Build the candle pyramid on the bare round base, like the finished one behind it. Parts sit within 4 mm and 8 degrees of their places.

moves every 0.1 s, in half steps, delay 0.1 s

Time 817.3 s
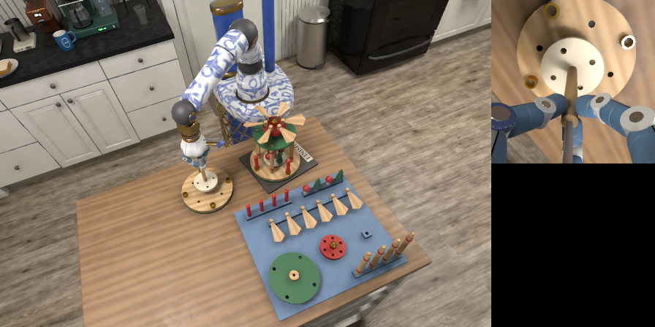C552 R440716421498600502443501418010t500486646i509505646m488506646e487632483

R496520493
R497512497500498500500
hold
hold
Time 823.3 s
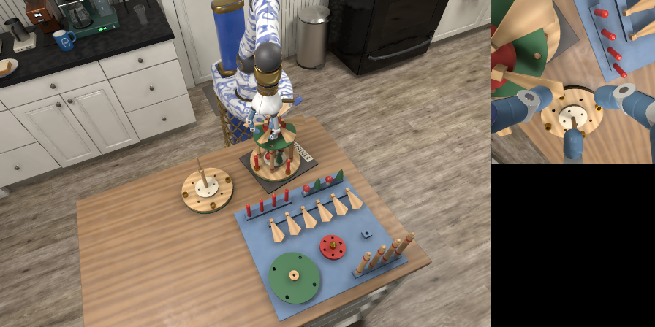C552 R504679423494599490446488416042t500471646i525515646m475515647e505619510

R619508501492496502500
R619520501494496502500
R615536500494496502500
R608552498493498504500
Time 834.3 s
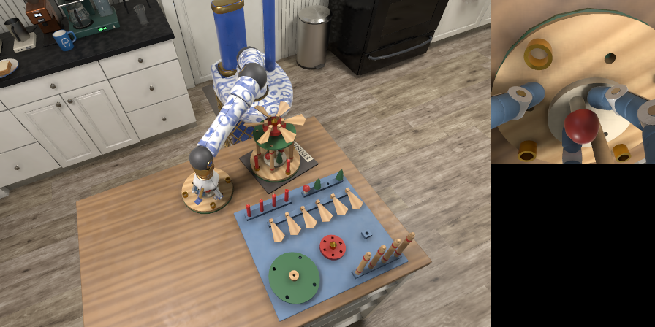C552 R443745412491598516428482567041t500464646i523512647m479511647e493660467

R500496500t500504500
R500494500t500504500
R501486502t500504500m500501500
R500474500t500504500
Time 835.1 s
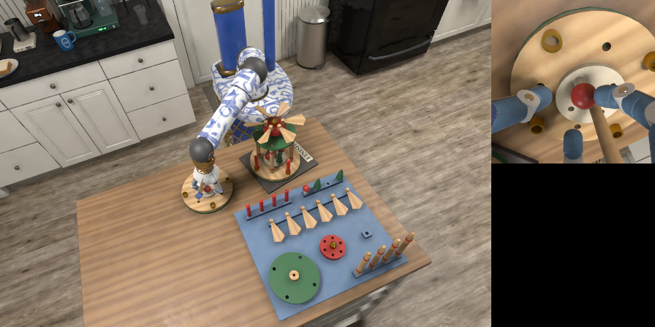C552 R446733410490598516426482565042t500471646i525514647m475515646e494656469

R599456455499484504500
R607474452499484502500
R612486455501484502500
R616490460501482504500
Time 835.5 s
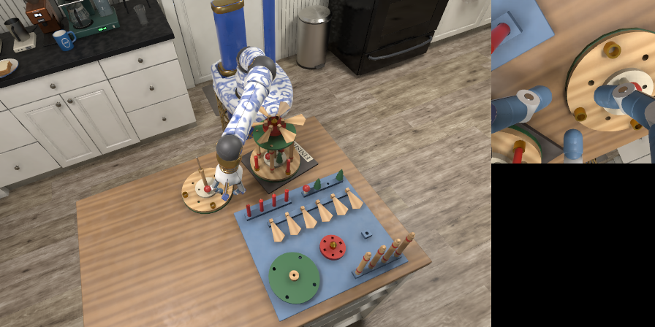C552 R467724400485598514420480556042t500471646i525514647m475515646e501656469

R617492473499480504500
R619492487499480504500
R621492501499482504500
R620492513501482504500
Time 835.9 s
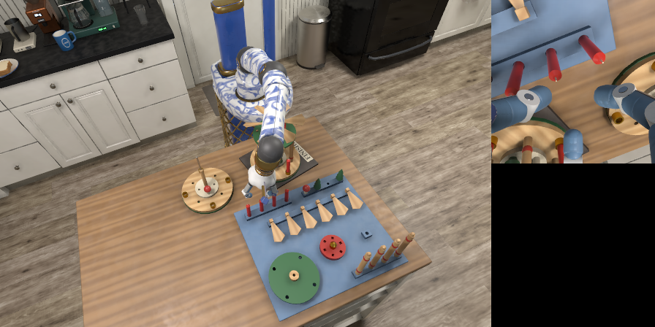C552 R493722395479597511413477544042t500471646i525514647m475515646e510661469

R620492526501482504500
R616494535501482504500e574490539
R612506541501484504500
R608522542501486504500
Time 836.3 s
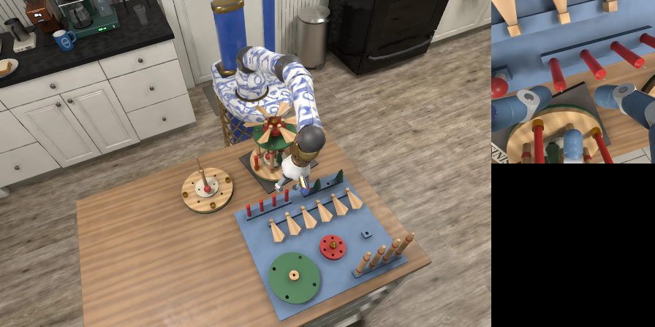C552 R518721400475596508409473532042t500471646i525514647m475515646e524660475

R590548537501488504500
R568566528501488504500
R539564514
R514548506500496500500
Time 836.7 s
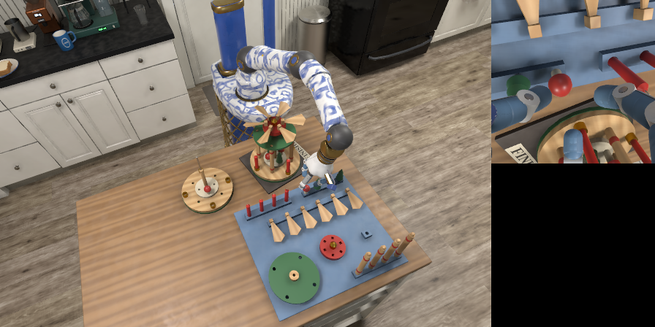C552 R536732406471595507408470524042t500471646i525514647m475515646e536662482

R502526501
hold
hold
hold
hold
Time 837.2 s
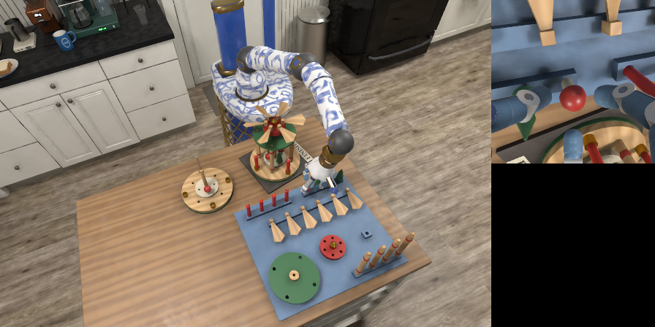C552 R536737407471596506407470523042t500471646i525514647m475515646e538665482

hold
R499512502
R498526507
R499536504
R501540502
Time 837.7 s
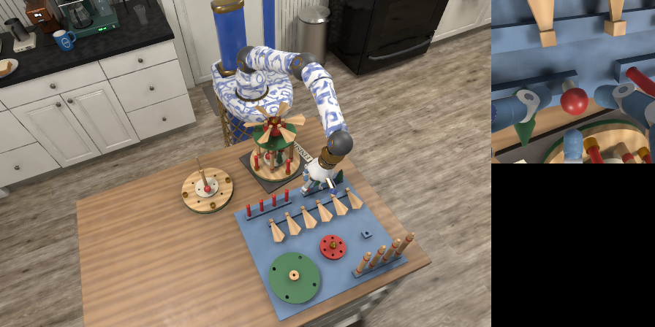C552 R536740407471596506407470523042t500471646i525514647m475515646e539665482

R500538500
R500530500
R498516501
hold
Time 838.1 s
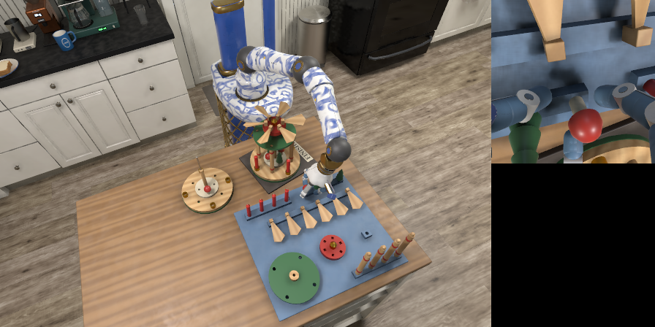C552 R536747408471595506407470523042t500471646i525514647m475515646e540668482

hold
hold
Ri495498501m505497501
hold
Ri495497501
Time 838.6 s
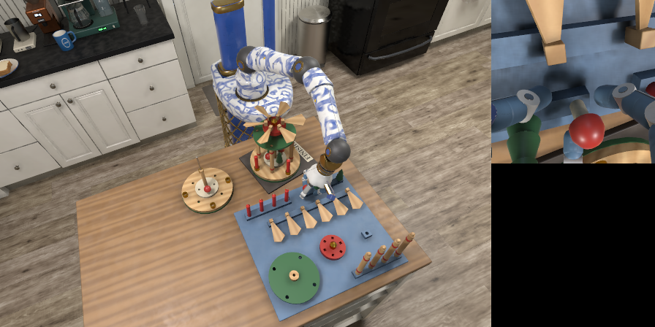C552 R536748408471596506407470523042t500471646i525514647m475514647e540668482

Ri495497501m505497501
Ri495497500m505497501
Ri494496499m505497500
Ri493496498m507496498
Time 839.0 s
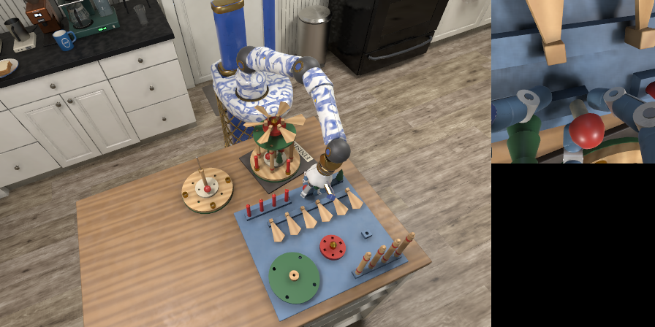C552 R536748408471596506407470523032t500471646i518511648m481511648e540668482

Ri493496498m508496498
Ri493496498m507496498
Ri493496498m507496498
Ri493497498m508496497
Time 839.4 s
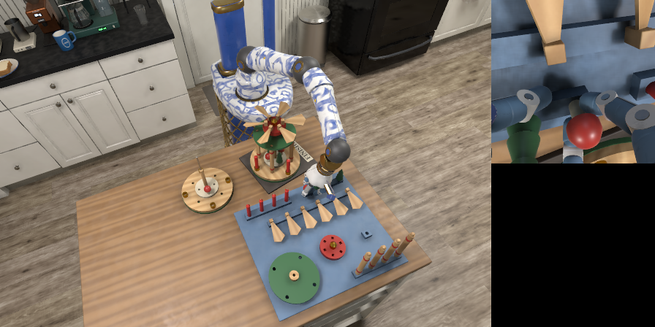C552 R536748408471596506407470523023t500471646i513507647m487507648e540668482

Ri492497497
hold
R502494499
R502486499i492498497
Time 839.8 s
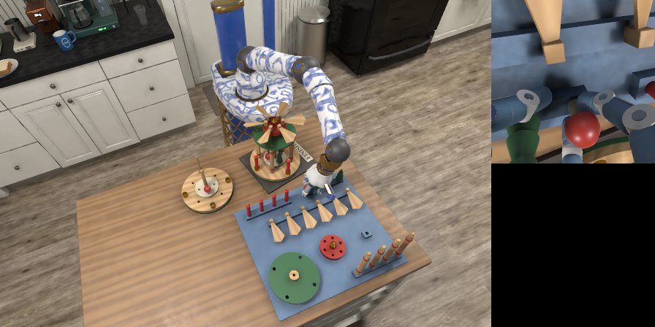C552 R536748408471596506407470523022t500471646i513506648m487506648e540668482

R500478500
R498470501
R498448501501494498500
R498426501501486498500
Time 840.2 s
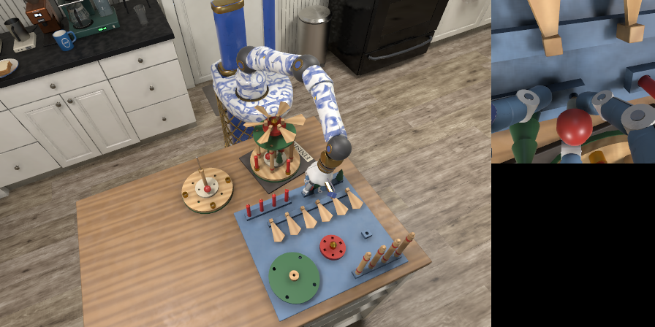C552 R536744407471596506407470523021t500471646i512505647m487505647e539666482

R496404501503478495500
R496390501505472494500
R491382498505468494500
R487382498505466494500
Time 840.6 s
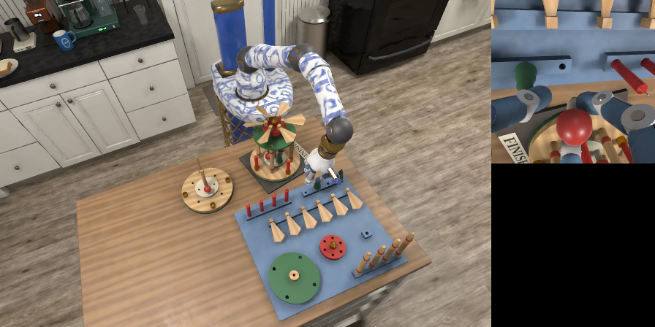C552 R536724407474596504404474508021t500471646i512505647m487505647e536656485

R479384498505462494500
R465390495502460493500
R433424490502458493500
R401462489503456495500e458456512
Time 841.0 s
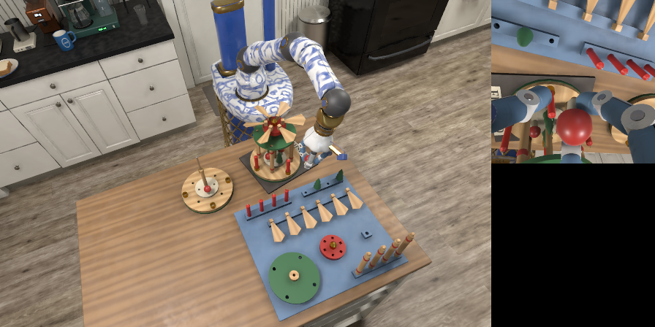C552 R531699407478598499404478480021t500471646i512505647m487505647e528646487

R383486490503456495500e457456517
R380492495501454496500
R379494499499454496500
R379494506499454498500
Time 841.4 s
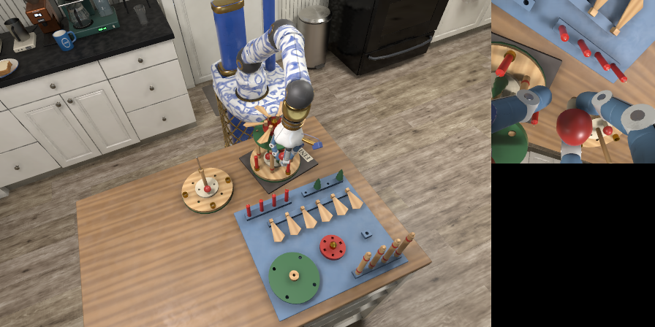C552 R508694405483598495415483450021t500471646i512505647m487505647e518636490

R381494513499454498500
R381492520499454498500
R383492527498454499500
R385492533498456499500
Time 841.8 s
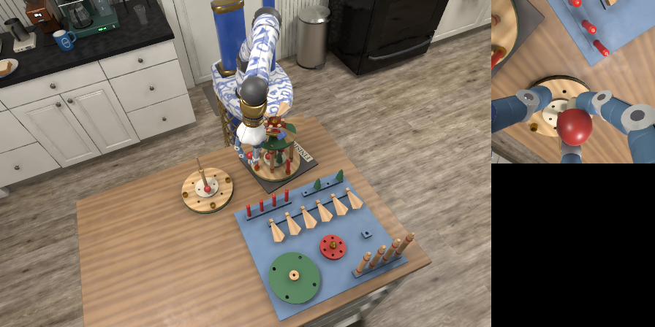C552 R483693408489599490437485424021t500471646i512505647m487505647e505628494

R387494541498458501500
R388494545496460501500
R392494552496462501500
R395498555496466501500
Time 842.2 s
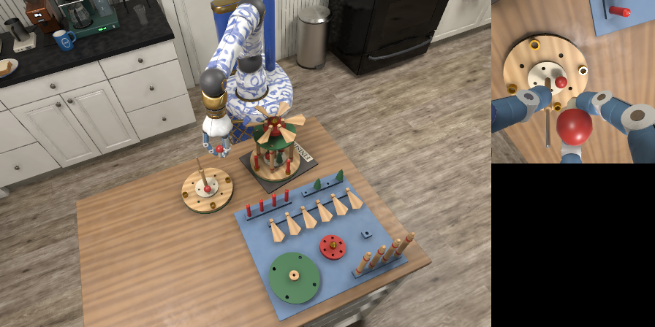C552 R459692416494599485463483408021t500471646i512505647m487505647e493621501

R412526550497470503500
R434560540499472502500
R460590526499482502500
R479610514500492500500
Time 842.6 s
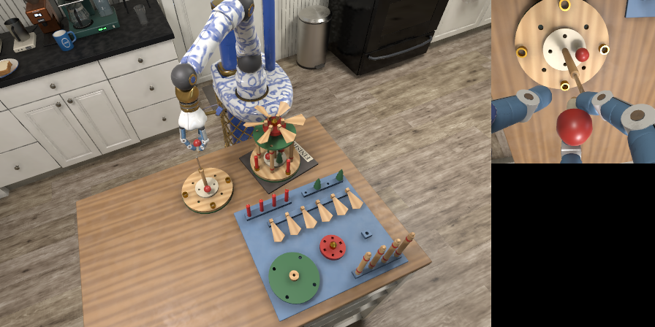C552 R439700428497598481488481403021t500471646i512505647m487505647e484619505

R490618507500498500500
R493618504
R497608503
R499596502
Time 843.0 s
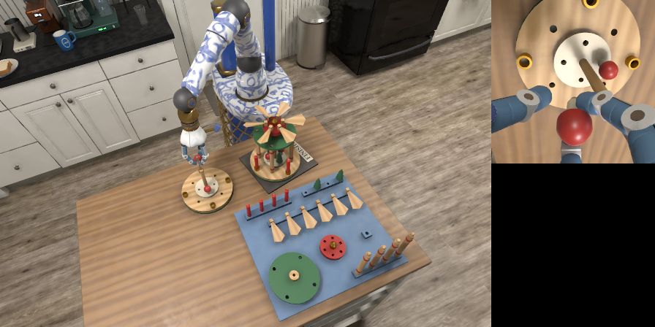C552 R437722429498598481490481402021t500471646i512505647m487505647e482623499

R500576500e494526464
R500556500
R500530500
hold
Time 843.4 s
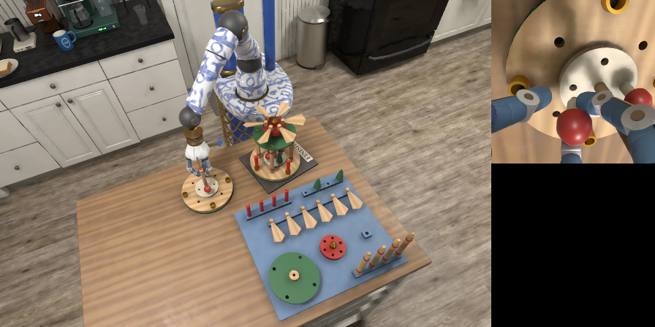C552 R436739429498598481490481402021t500471646i512505647m487505647e480628491

hold
hold
hold
R505490503502504499500
R512480505506510498500
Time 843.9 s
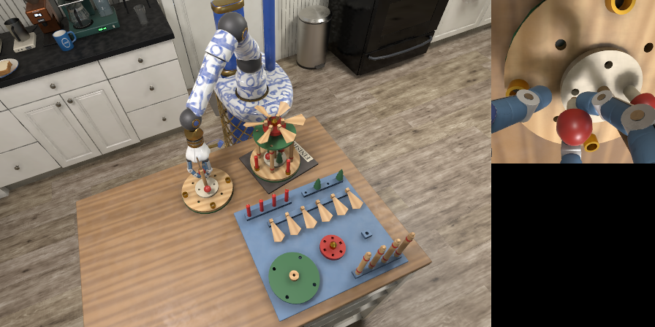C552 R436741430498598481490481402021t500471646i512505647m487505647e479629491

R520478511510516499500
R529480514514520498500
R534488517515524496500
R534500517516526497500
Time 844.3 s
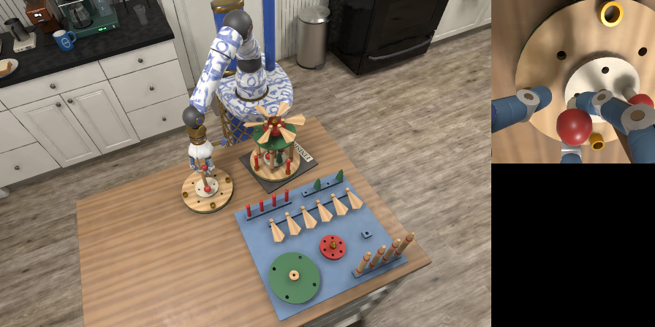C552 R441736432497599489477489403021t500471646i512505647m487505647e486628492

R527518513516526497500
R519532507514522498500
R507534502510516499500
R502528501506510500500
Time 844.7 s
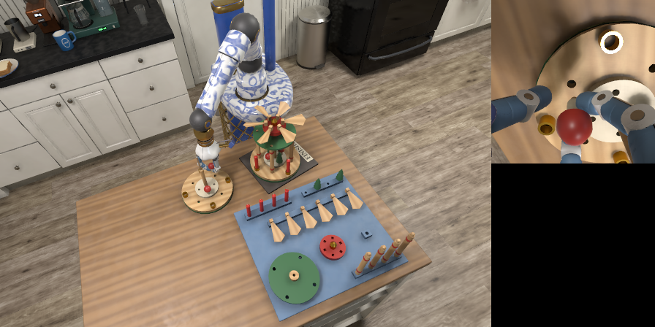C552 R446740435498600499461498408021t500471646i512505647m487505647e489630488

R501516502
hold
R500500500
hold
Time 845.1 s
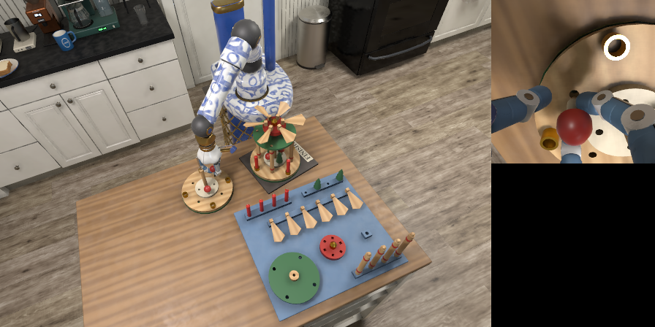C552 R447744435498600502457501410021t500471646i512505647m487505647e490633485

hold
R500504500
R500506500498500501500
R500508500
R500508500
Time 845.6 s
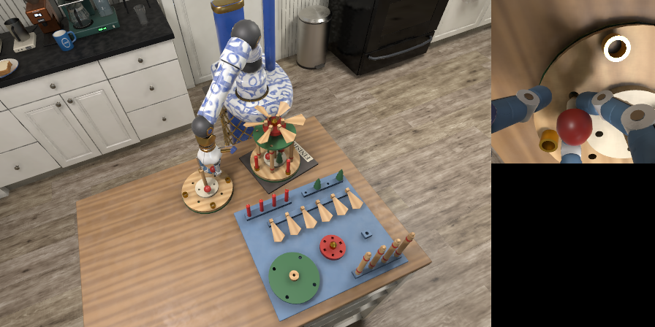C552 R447744435498600501457500410021t500471646i512505647m487505647e490633485

R501510502
R501510502
R498508501
R498508501
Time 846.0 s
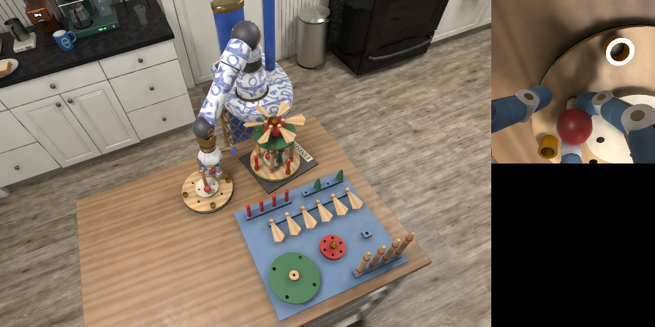C552 R447746435498600501457500410021t500471646i512505647m487505647e489634485

R500508500
R500506500
R500504500
hold
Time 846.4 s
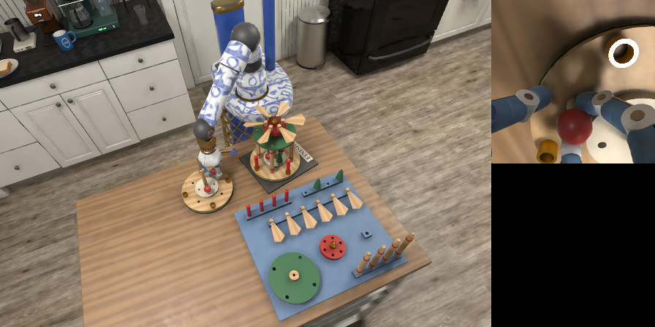C552 R446748435498600501457500410021t500471646i512505647m487505647e489634484

hold
Rt500494500i500501499m499501499
Rt500489500i505503499m495503499
Rt500489500
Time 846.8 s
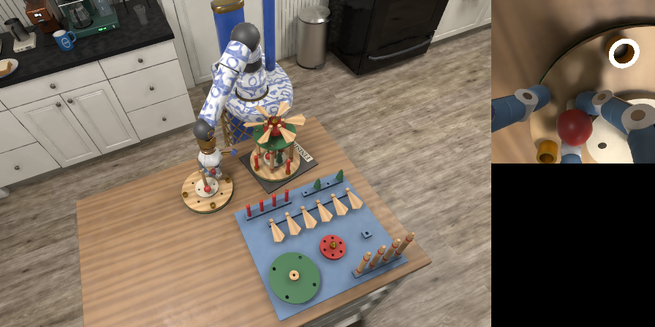C552 R446748435498600501457500410027t500466647i513505647m486506647e489634484

Ri505503499m495503499
Ri504503499m495504500
Ri505504500m495505500
Ri506505501m494505501
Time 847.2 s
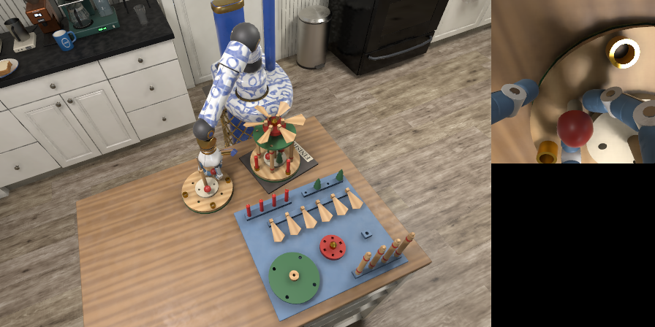C552 R446748435498600501457500410039t500459646i518508645m481509646e489635484

Ri507505501m494505500
Ri506505501
Rm497502500
hold
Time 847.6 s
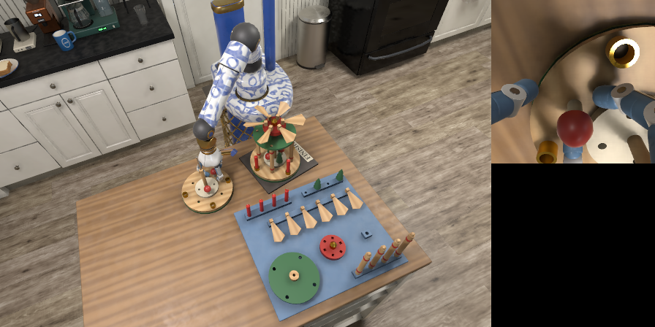C552 R446748435498600501457500410050t500459646i525514647m475514646e489634484

hold
R501500502494500502500
R501500504487500506500
R502500508479500508500
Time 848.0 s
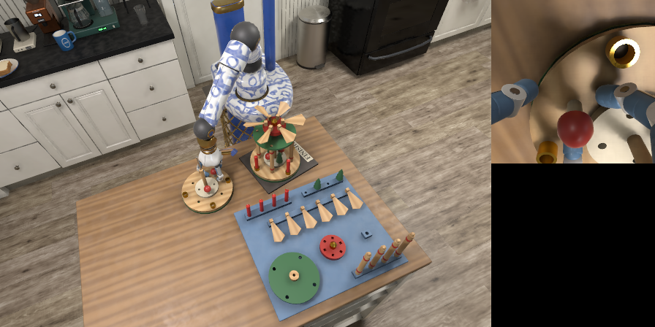C552 R446748435497600498457497410052t500459646i526515647m474515646e489634484

R503502510474500510500
R501502510470502511500
R501502512472502512500
R503502510478500510500
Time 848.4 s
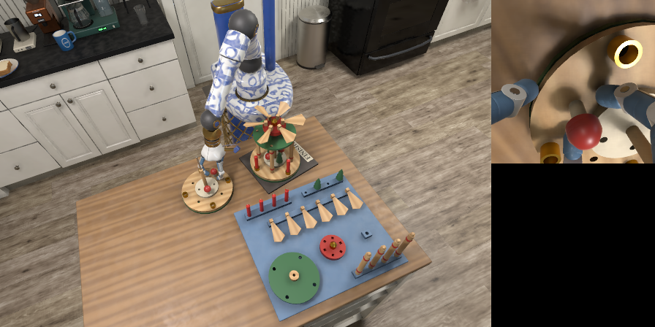C552 R447749437489597479458476413052t500459646i526515647m474515646e488628491

R502502506485500506500
R499500502492500502500
hold
hold
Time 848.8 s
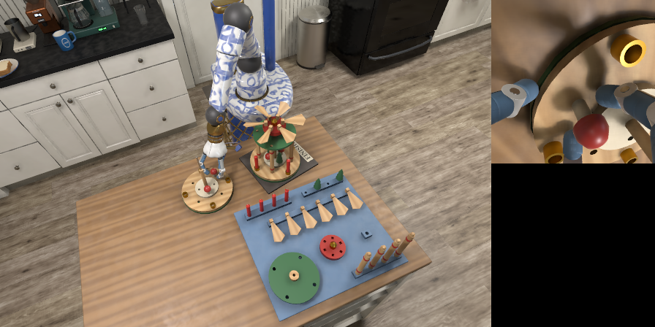C552 R447749437485594470459466415052t500459646i526515647m474515646e484624496

R502500499500500500500
hold
R501500502i494496500m505498501
Ri496497501
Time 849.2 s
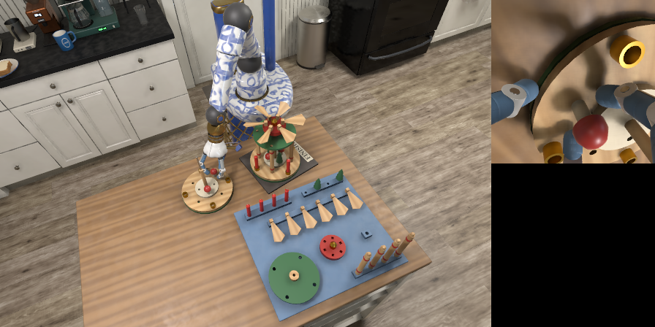C552 R447749437485594470459466415052t500459646i526515647m474515647e484624496

Ri496497501m505498501
Ri495497501m505497501
Rm504497501
Ri494497500m505497500
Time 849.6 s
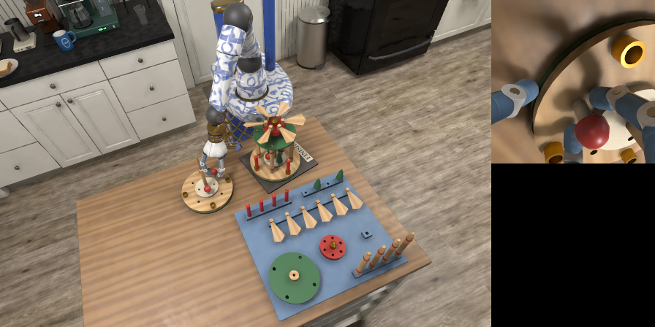C552 R447749437485594470459466415043t500459646i520511648m480512648e484624496

Ri493496499m507496499
Ri493496498m507496498
Ri493496498m507496498
Ri493496498m507496498
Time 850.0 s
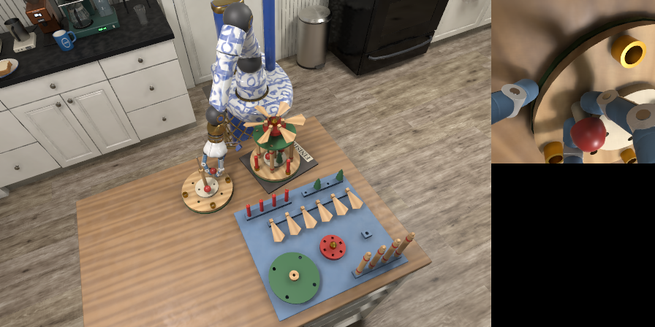C552 R447749437485594470459466415033t500459646i514508647m486508647e484624496

Ri493497498m507496498
Rm507497498
R500500500m506498498
Rm506499498
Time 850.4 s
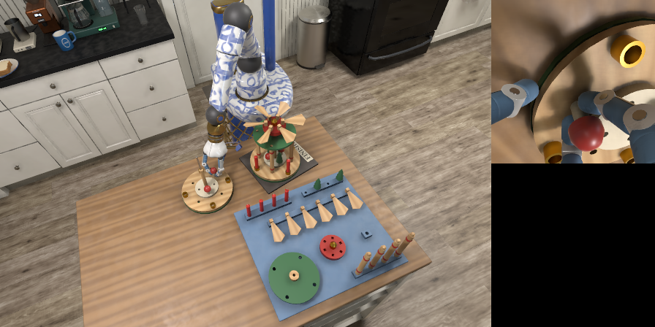C552 R447749437485594469459466415031t500459646i513506648m487506648e484624496

hold
R500490500
R500476500
R494460495502496501500
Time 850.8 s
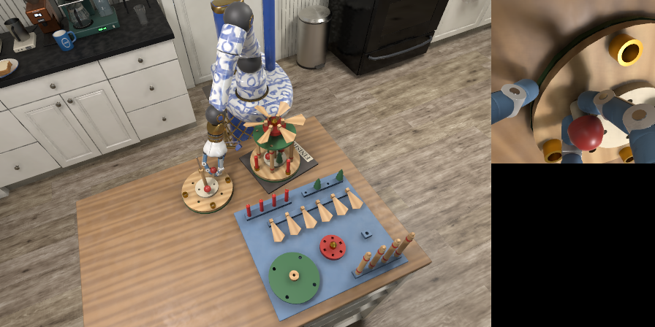C552 R447748437485594470459466415030t500459646i513506648m487506648e484624497

R487448489504490501500
R472456475509484502500
R457478460513480502500
R459502460513482502500
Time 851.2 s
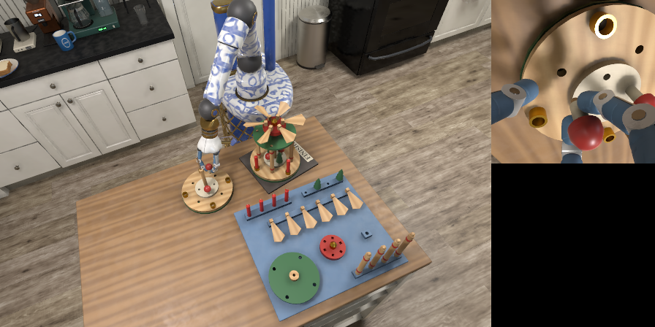C552 R443739434487595473467470411030t500459646i513505648m487506648e487622499

R472518475507488502500
R487518489502494501500
hold
hold
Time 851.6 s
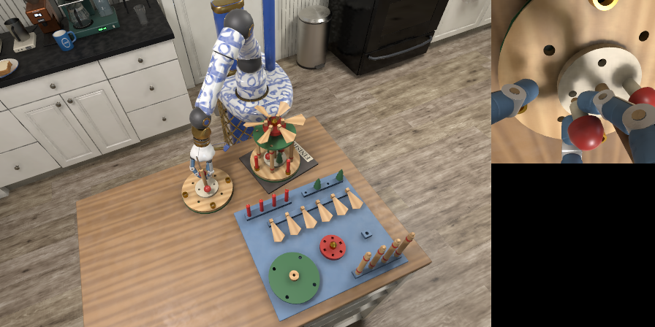C552 R438741429488597477475475407030t500459646i513505648m487506648e484627492

hold
hold
hold
R498502501498500499500
R496506501496500495500
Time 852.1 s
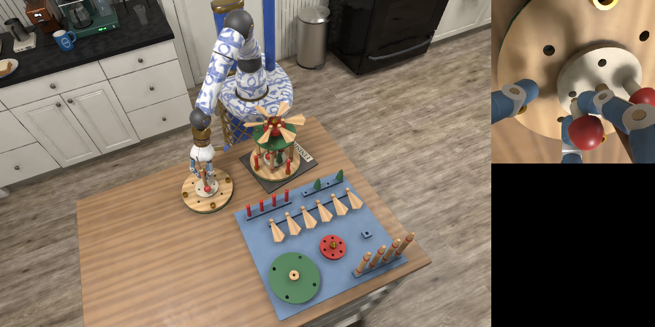C552 R438741429488596477475474407030t500459646i513505648m487506648e484627492

R498508501
R498508501498500499500
R502510499
R500508500
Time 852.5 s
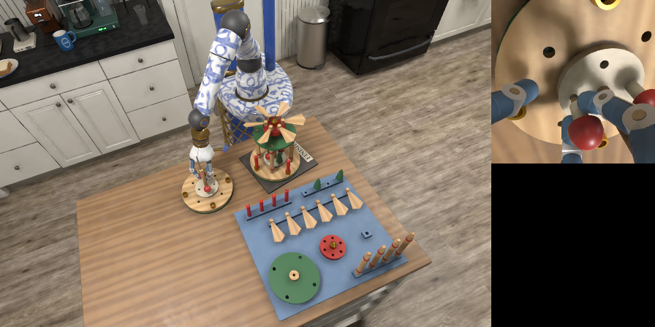C552 R437743429490596475474473407030t500459646i513505648m487506648e482628492

R500508500
R500508500
R500510500
R500510500
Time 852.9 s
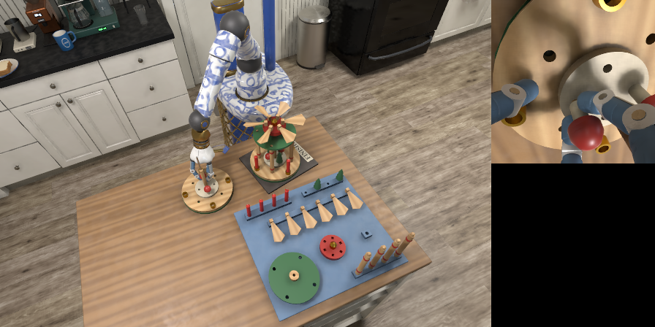C552 R437745429490596475474473407030t500459646i513505648m487506648e481628491

hold
hold
hold
Ri505503499m495503499
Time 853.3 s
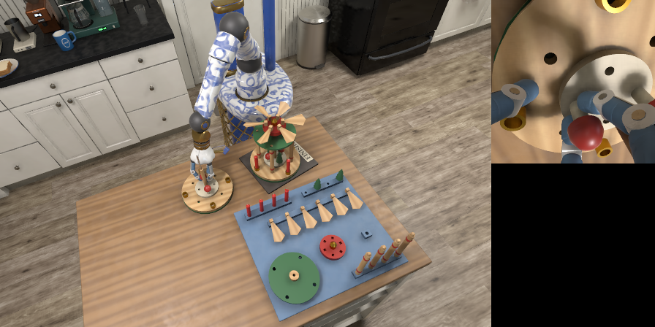C552 R437746429490596475474473407030t500459646i513505648m487506648e481629491

hold
hold
Ri505503500m495503500
Ri507504501m493504501
